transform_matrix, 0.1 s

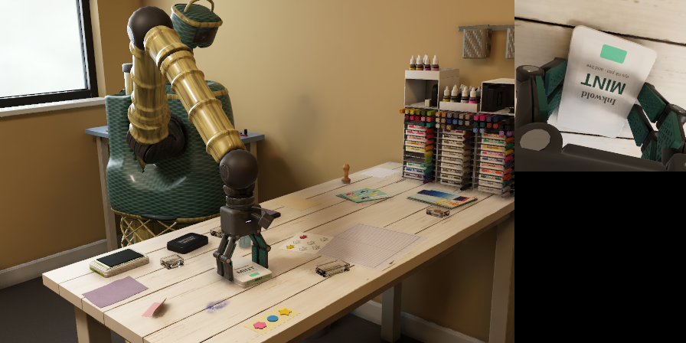R 728 -550 20, 0 0 -100, -28 -96 0, 83. Base. Camera 1506 -1471 542, -60 76 -24, 79 61 -3
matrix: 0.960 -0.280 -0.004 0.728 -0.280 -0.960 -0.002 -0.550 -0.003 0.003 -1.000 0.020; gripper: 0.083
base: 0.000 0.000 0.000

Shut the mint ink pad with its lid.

matrix: 0.958 -0.288 -0.003 0.729 -0.288 -0.958 -0.014 -0.551 0.001 0.015 -1.000 0.026; gripper: 0.095
